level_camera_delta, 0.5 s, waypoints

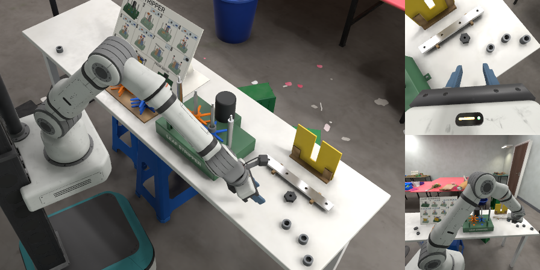R 174 1141 776, 52 84 13, 23 1 -97, 46. Base. Camera 1252, 1 75 66, 100 -1 0

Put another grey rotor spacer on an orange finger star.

R594556453500506499500 B500500500
